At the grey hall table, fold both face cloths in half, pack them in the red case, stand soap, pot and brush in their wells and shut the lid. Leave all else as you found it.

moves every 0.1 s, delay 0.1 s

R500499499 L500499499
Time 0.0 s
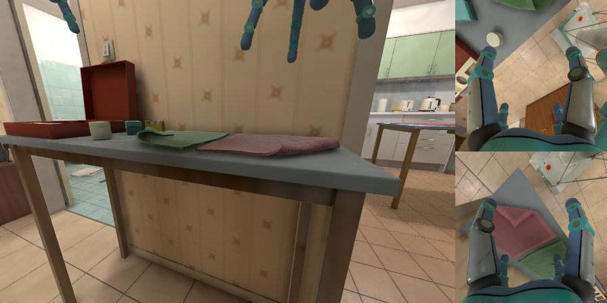C513 R524472308500600500403500524126t500427623i572500623m500572623r428500623e586430273 L417455323499600500597501477126t500573623i573500623m500427623r427500623e373429271 E513513

R500497499 L500497499
R500493499e500502503 L500493499e499500503
R499488498e500502505 L500488498e498497504
R499484499501500500500e500497504 L499485498e498492503
R500480499e499492502 L499480498e498487503
R500476498e498489502 L500476499501500500500e499483502
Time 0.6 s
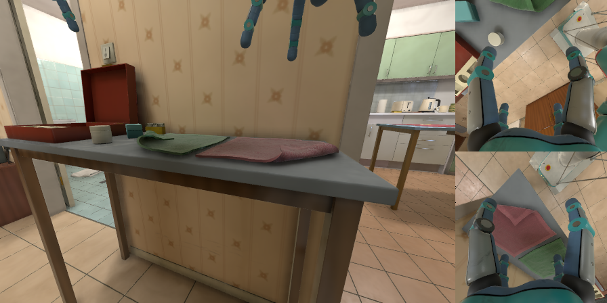C513 R524472308500600500403500524126t500427623i572500623m500572623r428500623e586434274 L417454322499600500597501477126t500573623i573500623m500427623r427500623e373431273 E513513

R500473499e497486501 L500473499e501481502
R500473499e496486500 L500473499e502481503
R500477499e497486500 L500477499e501482502
R500480499e498485500 L500480499e500482501
R500479499e498484499 L500479499e500482501
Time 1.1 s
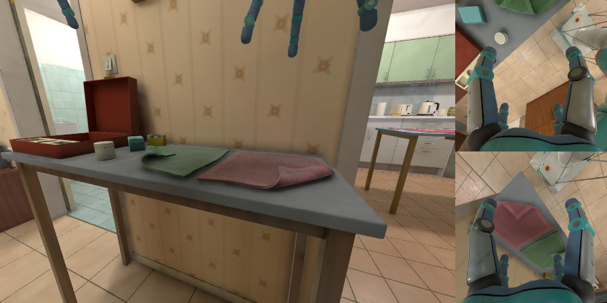C513 R524470308500600501403500524126t500427623i572500623m500572623r428500623e585437275 L417453322499600501597501477126t500573623i573500623m500427623r427500623e374431274 E513513

R500478499e497484499 L500478499e501482501
R500480500e498486500 L500481499e500483501
R499480500e498485500 L500480499e500482501
R499478499e498483499 L500478500e501481501
R500480499e499485499 L500479499e500482501
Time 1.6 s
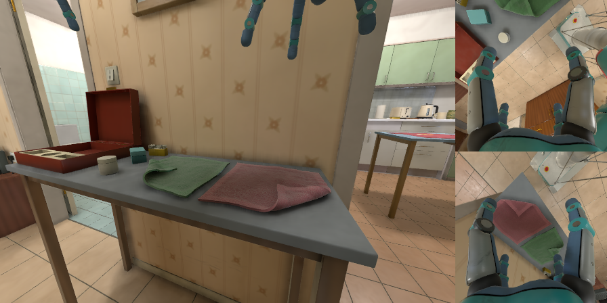C513 R524471308500600501403500524126t500427623i572500623m500572623r428500623e584441275 L417454323499600501597501477126t500573623i573500623m500427623r427500623e374434275 E513513

R500480499e499485500 L500479499e500482501
R500477499e498483500 L500478499e500481501
R500477499e498482500 L500477499e501480501
R500479499e498483500 L499479499e500481501
R500479500e498484500 L499479500e500480500
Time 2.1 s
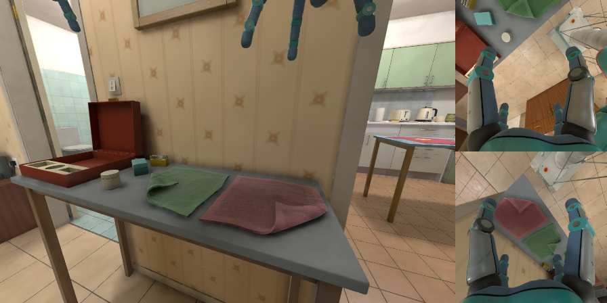C513 R525471309500600501403500524126t500427623i572500623m500572623r428500623e583442274 L417454323499600501597501477126t500573623i573500623m500427623r427500623e374434276 E513513

R500478500e498484500 L500479500e501479500
R500479499e498484500 L501479499e501480500
R500480499e499484500 L500480499499500500500e501481500
R499480499e499485500 L499480499e500481500
R500479499e498485501 L500479499e500480500
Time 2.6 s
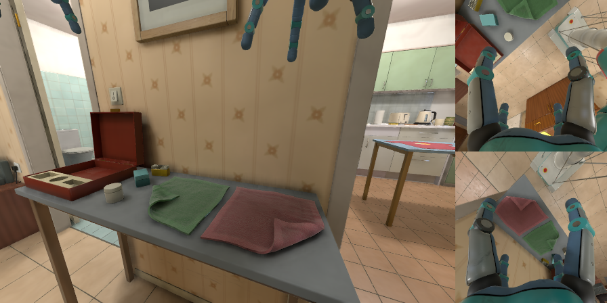C513 R525472309500600501403500524126t500427623i572500623m500572623r428500623e582446275 L417455323499600501597501477126t500573623i573500623m500427623r427500623e375436276 E513513

R500479499e498485501 L500479499e500480500
R500478499e498484501 L500478499e500480500
R500480500e498485501 L500480500e499480500
R500484500e500488502 L500483500e498481499
R500488499e499493502 L500488499e498486499
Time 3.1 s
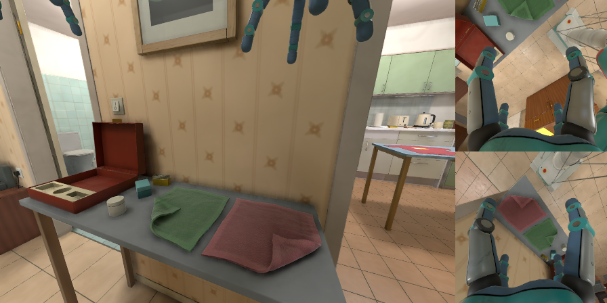C513 R525473309501600501403500524126t500427623i572500623m500572623r428500623e581449275 L417456323499600500597501477126t500573623i573500623m500427623r427500623e375436276 E513513

R500493499e499499502 L500493499e499493499
R499497499499500500500e498502501
hold
R500498499500500500500
hold
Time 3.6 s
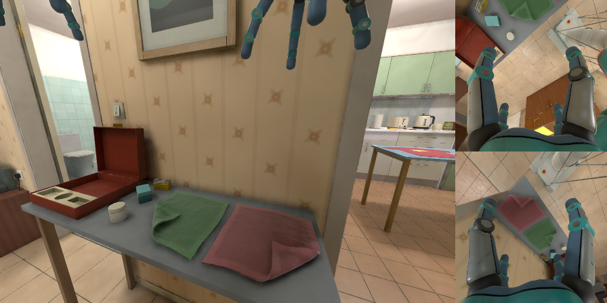C513 R525475309500600500403501524126t500427623i572500623m500572623r428500623e580452276 L417457324499600500597501477126t500573623i573500623m500427623r427500623e374437276 E513513

hold
R498508498500495500500t500507500i493500500m500493500r507500500e503502500 L507511495500502500500t500492500i492500500m500508500r508500500
R497519497500490500500t500512500i488500500m500488500r512500500e507503499 L515525492500505500500t500488500i488500500m500512500r512500500
R496527497500486500500t500511500i489500500m500489500r511500500e510503498 L521536490500507500500t500489500i489500500m500511500r511500500
R496531497500484500500t500509499i490500499m500490499r510500499e509502498 L524541488500508500500t500491499i489500499m500511499r511500499
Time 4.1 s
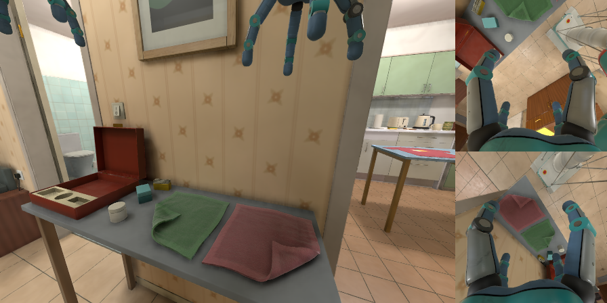C513 R524479309501600500401501517118t500434624i565500624m500565624r435500624e582453276 L420463322499600500596501473117t500565624i565500624m500435624r435500624e373438276 E513513

R495534496500483500500t500506500i490500500m500490500r510500500e508505499 L526544487500508499500t500494500i489500500m500511500r511500500
R495535496500483501500t500505500i489500500m500489500r511500500e505512502 L526544487500508499500t500495500i489500500m500511500r511500500
R495534496500483501500t500505500i488500500m500488500r512500500 L526544487500508500500t500495500i488500500m500512500r512500500
R495535496500482500500t500506500i489500500m500489500r511500500 L526544487500508500500t500494500i488500500m500512500r512500500
R495534496501482500500t500508500i489500500m500489500r511500500 L526544487500508499500t500492500i488500500m500512500r512500500
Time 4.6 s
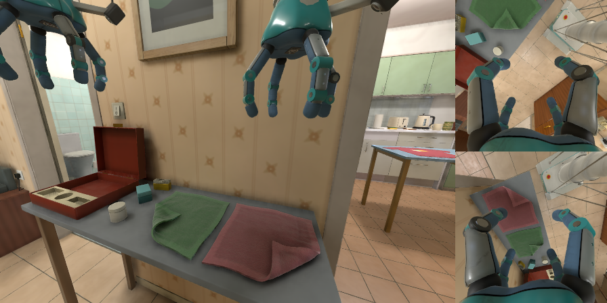C513 R522498307500600500401500486090t500446623i549500623m500549623r451500623e585458276 L434487316499600500591501459090t500554623i549500623m500451623r451500623e373442278 E513513

R495534496501483500500t500508500i488500500m500488500r512500500 L526544487500508499500t500491500i488500500m500512500r512500500
R495534496500483500500t500509500i489500500m500489500r511500500 L526544487500508500500t500491500i493500500m500507500r507500500e514508520
R495534496500483500500t500508500i495500500m500495500r505500500 L526544487500508500500t500491500i495500500m500505500r505500500e518509523
R495534497500483501500t500512500i496500500m500496500r504500500 L526544488501508500500t500488500i496500500m500504500r504500500e520512525
R495534496500483501500t500503500i494500499m500494499r506500499 L526544487501508500500t500497500i493500499m500507499r507500499
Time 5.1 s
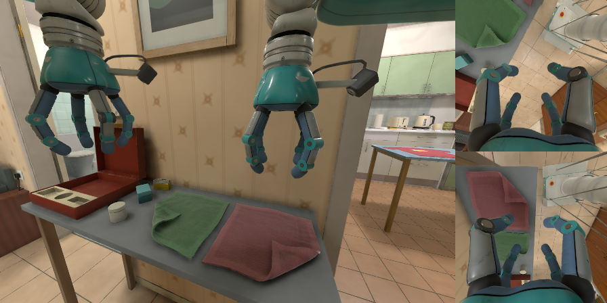C513 R519515306500600500410500457065t500457623i535500624m500535624r465500624e585469278 L447509309499600500585500447065t500543623i535500623m500465623r465500623e380447289 E513513

R495534496500483500500t500510497i481500494m500481494r519500494 L526544487500508499500t500489497i480500494m500520494r520500494
R495532497501484500500t500503499i498500499m500498499r502500499 L524542488500508499500t500497499i497500499m500503499r503500499
R496527497501486500500t500510498i491500497m500491497r509500497 L520535490500507500500t500489498i491500497m500509497r509500497
R497520497500490500500t500500501i509500502m500509502r491500502 L515525492500505500500t500501502i510500503m500490503r490500503
R498510498500494500500 L508513495t500502501
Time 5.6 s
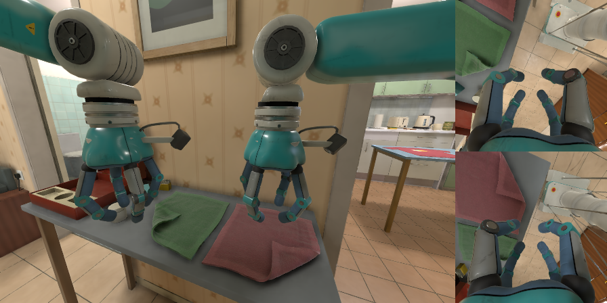C513 R517536304500600500429500430042t500469622i524500621m500524621r476500621e584480278 L461535302500600500575500434040t500530622i523500621m500477621r477500621e393458302 E513513

Ri508500502m500508502r492500502 L503504498t500504501
Rt500499501
Li501500500
hold
hold
R500497499 L499497499
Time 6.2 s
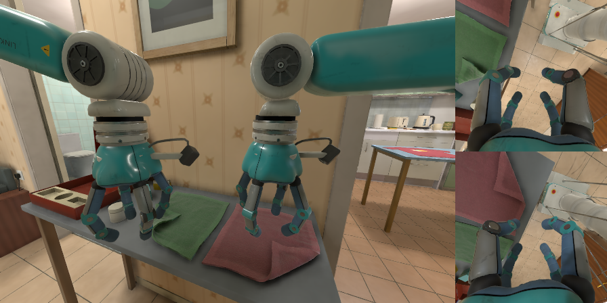C513 R516539304500600500433500426050t500468623i531500623m500531623r469500623e583482278 L464539301500600500574500433050t500532623i531500623m500468623r468500623e396461304 E513513

L499496499
hold
hold
hold
B500500502
B500500509
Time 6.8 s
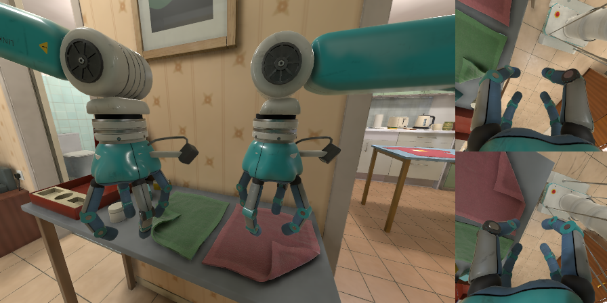C513 R516538304500600500432500426050t500468623i531500623m500531623r469500623e584482278 L463538301500600500574500433050t500532623i531500623m500468623r468500623e395460304 E513513

B499500520
R499498498 B498500532
B498501541
R499498499 L499499498 B498503549
B497504557
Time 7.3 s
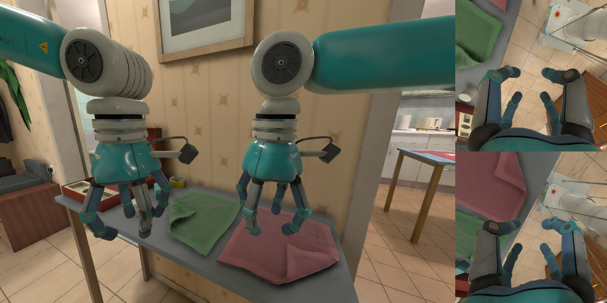C513 R516538304500600500432500426050t500468623i531500623m500531623r469500623e585482277 L463538302500600500574500433050t500532623i531500623m500468623r468500623e397460306 E513513

L499499500 B497506565
R499499499 B497508571
B497510575
B497512580
R499499500 L499499500 B497515584
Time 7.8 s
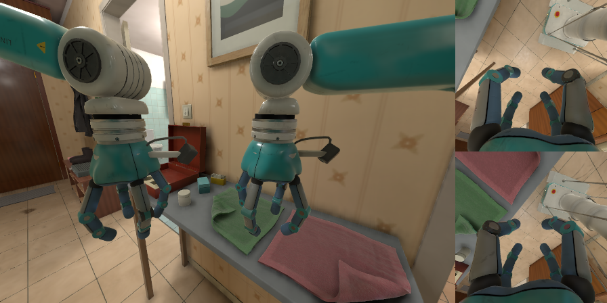C513 R516538304500600500432500426050t500468623i531500623m500531623r469500623e583482278 L463538301500600500574500433050t500532623i531500623m500468623r468500623e395460304 E513513

B498517585
B499520586
B500522581
B500524574
B500527565
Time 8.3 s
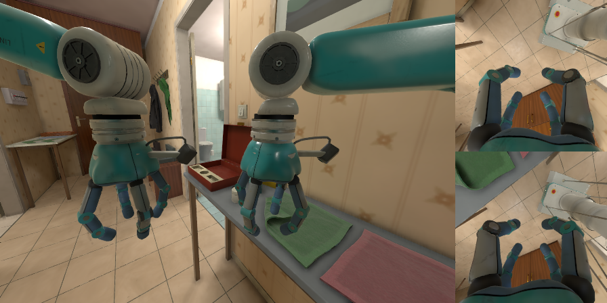C513 R516538304500600500432500426050t500468623i531500623m500531623r469500623e583482278 L463538301500600500574500433050t500532623i531500623m500468623r468500623e395460304 E513513

B500530555
B499532550
B499534541
L501499500 B499535537
B500537527
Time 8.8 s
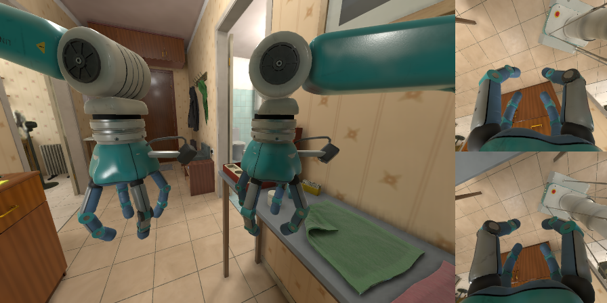C513 R516538304500600500432500426050t500468623i531500623m500531623r469500623e583482278 L463538301500600500574500433050t500532623i531500623m500468623r468500623e395460304 E513513

B499539512
R501499500 B500539502
R502498498 B505539505
L499498498 B515540506
B527541498
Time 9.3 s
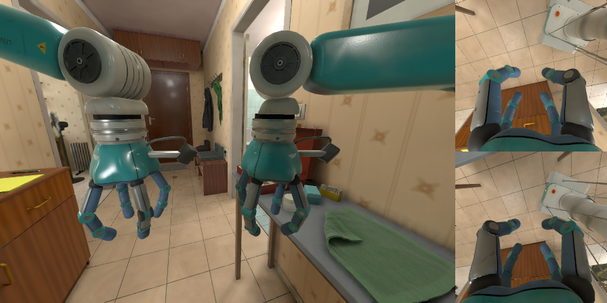C513 R516538304500600500432500426050t500468623i531500623m500531623r469500623e583482279 L463538302500600500574500433050t500532623i531500623m500468623r468500623e395461304 E513513

B537540500
B546539505
B554539509
B560539511
B564539514
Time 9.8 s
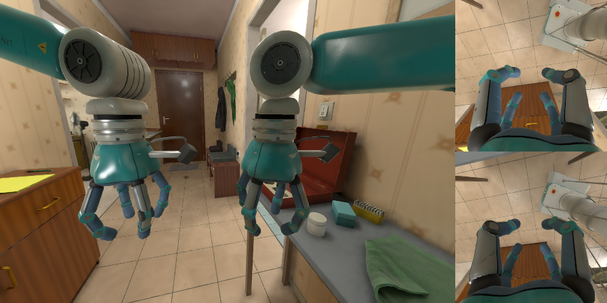C513 R516538304500600500432500426050t500468623i531500623m500531623r469500623e583482279 L463538302500600500574500433050t500532623i531500623m500468623r468500623e395461304 E513513

B566539516
B566540515
B565540513
B561540510
B555540507
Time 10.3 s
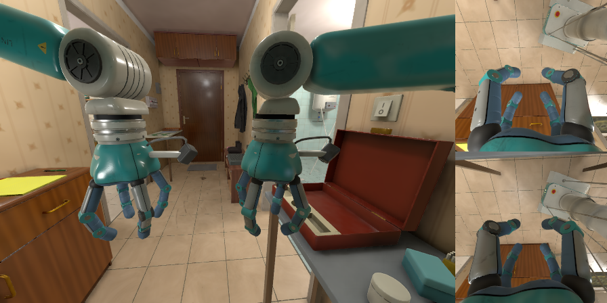C513 R516538304500600500432500426050t500468623i531500623m500531623r469500623e583482274 L463538301500600500574500433050t500532623i531500623m500468623r468500623e395460301 E513513

B546541503
B537541498
B527542491
L500498498 B515542486
hold
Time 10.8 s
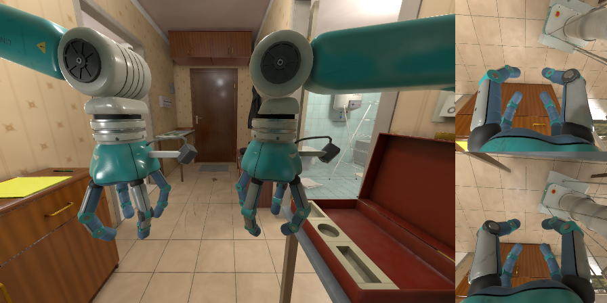C513 R516538304500600500432500426050t500468623i531500623m500531623r469500623e583482278 L463538301500600500574500433050t500532623i531500623m500468623r468500623e395460303 E513513

L500498497501501500500
L501498498
L499499500500500500500
hold
hold
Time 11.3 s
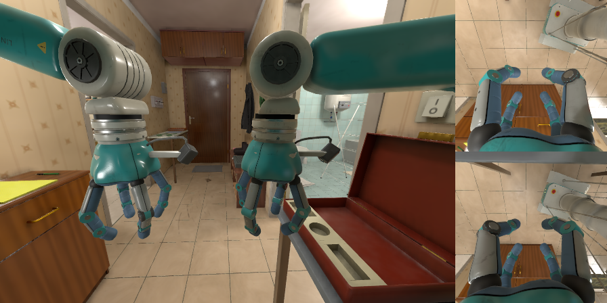C513 R516538304500600500432500426050t500468623i531500623m500531623r469500623e583482278 L463538302500600500573500432050t500532623i531500623m500468623r468500623e395460304 E513513

hold
hold
hold
hold
B500500499
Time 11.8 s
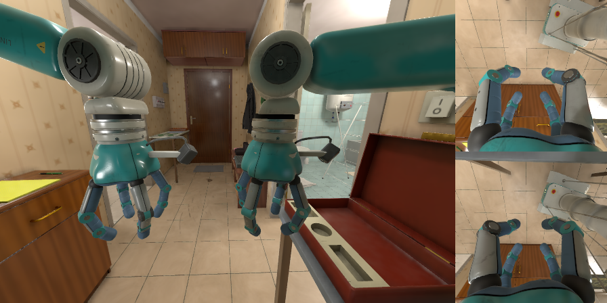C513 R516538304500600500432500426050t500468623i531500623m500531623r469500623e583482278 L463538301500600500573500432050t500532623i531500623m500468623r468500623e395460304 E513513

B500500496
B497500495
B496500488
B497500477
B497499466
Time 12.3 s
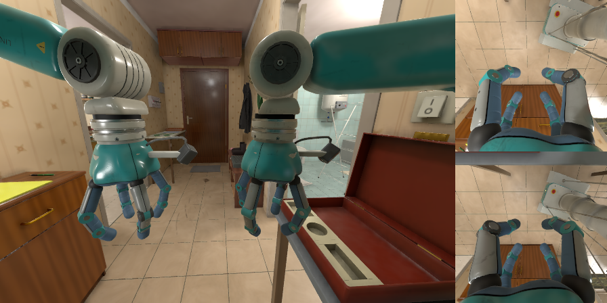C513 R516538304500600500432500426050t500468623i531500623m500531623r469500623e583482279 L463538301500600500573500432050t500532623i531500623m500468623r468500623e394460303 E513513

B498499460
R501499500 L501499500 B499498455
B500496450
B500494446
B500493442
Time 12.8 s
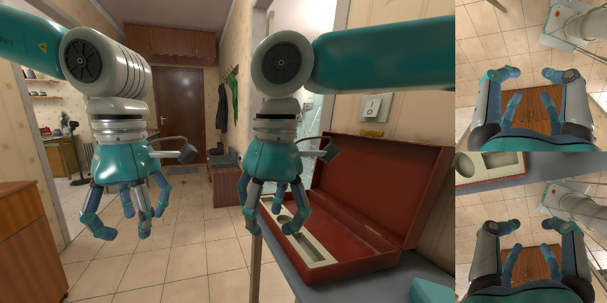C513 R516538304500600500432500426050t500468623i531500623m500531623r469500623e582482280 L463538301500600500573500432050t500532623i531500623m500468623r468500623e394460302 E513513

B500491438
L500499500 B500489434
R501499500 B500487431
B500485426
L501499500 B501482423
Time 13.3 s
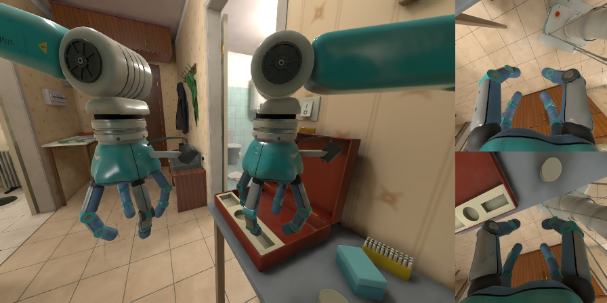C513 R516538304500600500432500426050t500468623i531500623m500531623r469500623e584482278 L463538301500600500573500432050t500532623i531500623m500468623r468500623e395460304 E513513

B501480421
R501500500 B501477423
B501475424
B501472425
B500469426
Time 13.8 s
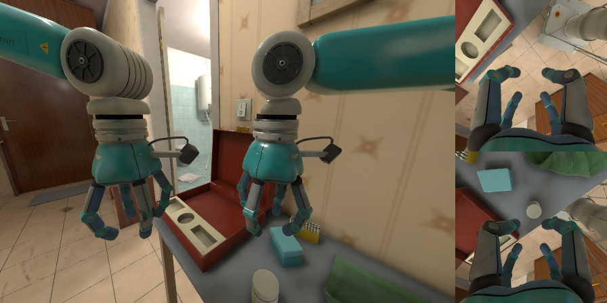C513 R516538304500600500432500426050t500468623i531500623m500531623r469500623e582482281 L464538302500600500573500432050t500532623i531500623m500468623r468500623e393461301 E513513

B500466424
B500463424
R501499500 L501499500 B500460429
B500457437
B499454443
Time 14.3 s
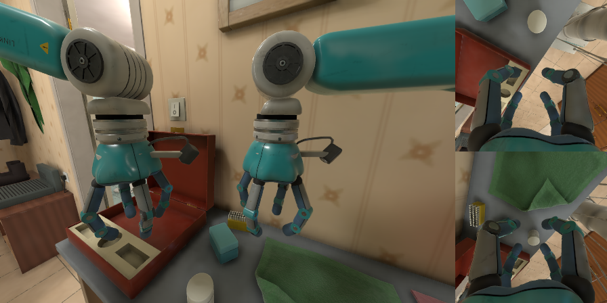C513 R516538304500600500432500426050t500468623i531500623m500531623r469500623e582482281 L464538302500600500573500432050t500532623i531500623m500468623r468500623e393461300 E513513

B498451446
B498448447
B498446450
B498443454
B498441459
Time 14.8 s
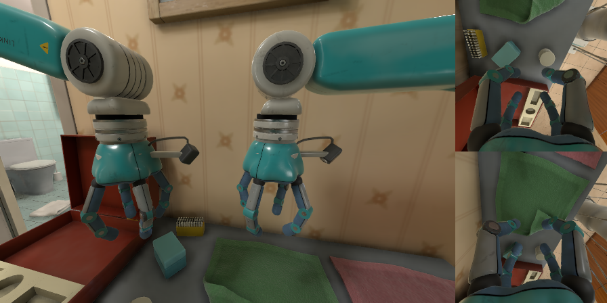C513 R516538304500600500432500426050t500468623i531500623m500531623r469500623e582482280 L464538302500600500573500432050t500532623i531500623m500468623r468500623e393461301 E513513

B498438465
B498436468
L498498497 B498436453
B500436438
R503499500 L503499500 B503434439
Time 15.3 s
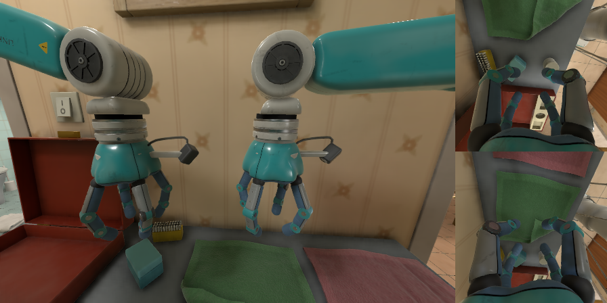C513 R516538304500600500433500426050t500468623i531500623m500531623r469500623e583482281 L464538301501600500573500432050t500532623i531500623m500468623r468500623e394461302 E513513

B506435460
B508435491
R494497497 L494498497 B508433509
B506432515
R501499499
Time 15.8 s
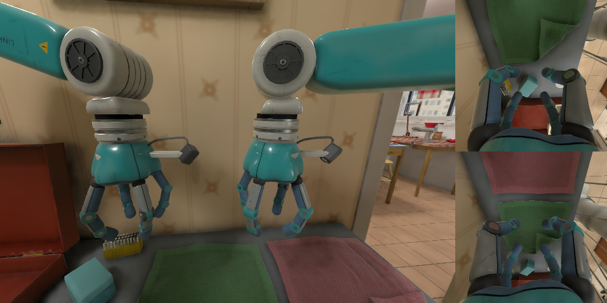C513 R516538303500600500432500426050t500468623i531500623m500531623r469500623e584482278 L464538301500600500573500432050t500532623i531500623m500468623r468500623e396460304 E513513

hold
hold
hold
hold
hold
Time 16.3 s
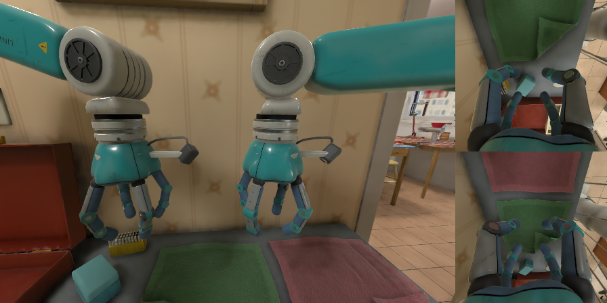C513 R516538304500600500432500426050t500468623i531500623m500531623r469500623e584482279 L464538301500600500573500432050t500532623i531500623m500468623r468500623e395461304 E513513

hold
hold
L499498497
hold
B501500504 E499504
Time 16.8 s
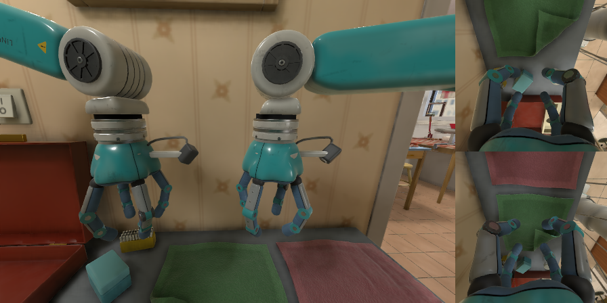C513 R516538304500600500432500426050t500468623i531500623m500531623r469500623e583482280 L463538301500600500573500432050t500532623i531500623m500468623r468500623e395461303 E513513

R498499501500499500500 L499499500500499500500 E493523
R493498499 L494498496 E483554
R492497496500498500500 L493498495500498500500 E473586
R500500501 L499500500 E466607
R503499501500501500500 L502499502500501500500 E465610
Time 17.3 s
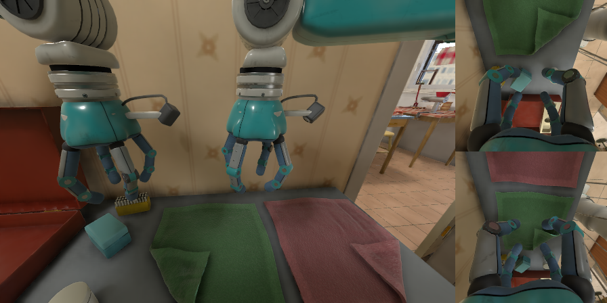C527 R509533306500600500440500420050t500468623i531500623m500531623r469500623e578476285 L457533299500600500580500439050t500532623i531500623m500468623r468500623e389455296 E509527

R503498498 L503498500 E471593
R502498497 E481561
R502499499 L502498500500501500500
R502499500500501500500 L501499501
L501499500
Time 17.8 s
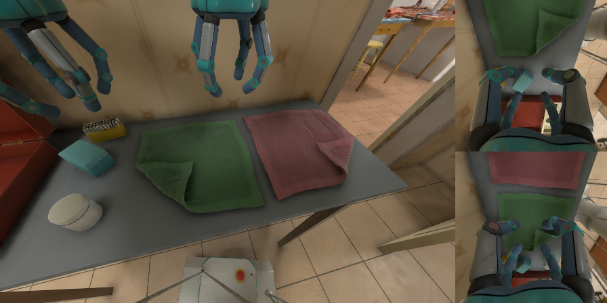C549 R500525310500600500449500414050t500468623i531500623m500531623r469500623e571468299 L449525298500600500586500448050t500532623i531500623m500468623r468500623e382447287 E502549

hold
R500499499
hold
R500500500 L500500501
R499507506 L500507507
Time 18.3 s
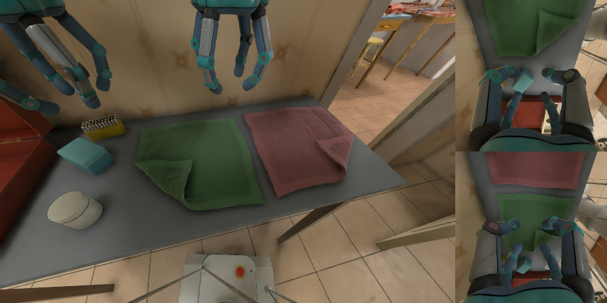C550 R500525311500600500449500414050t500468623i531500623m500531623r469500623e571468299 L449525298500600500586500448050t500532623i531500623m500468623r468500623e382447286 E502550

R498517513500501500500 L500517515500501500500
R496527521 L501528524
R496534526500502500500 L501534530500502501500
R496537528 L501537532
R496537527501502501500 L502537532501502500500
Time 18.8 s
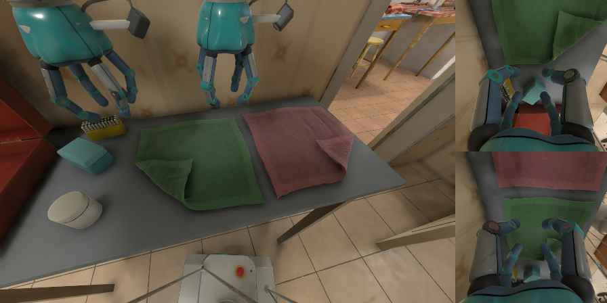C550 R499536319500600499447500415050t500468623i531500623m500531623r469500623e568474299 L450536308500600499585500447050t500532623i531500623m500468623r468500623e385455290 E502550

R496535522 L502535526e516522510
R497532517501501500500 L501531520
R498525511 L500526512501501500500
R499521504 L500522505
R500511501 L500511502
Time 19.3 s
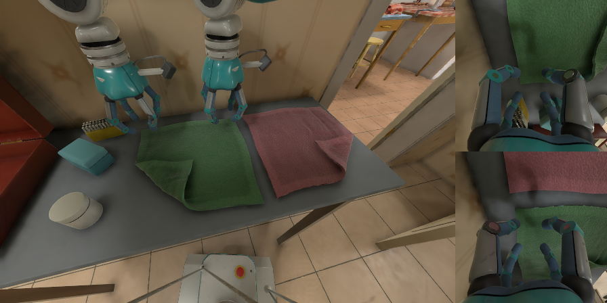C550 R497556331500600500445500416050t500468623i531500623m500531623r469500623e558485296 L450556321500600500583500445050t500532623i531500623m500468623r468500623e392467295 E502550

R500503500 L500502500
hold
R500498499
hold
hold
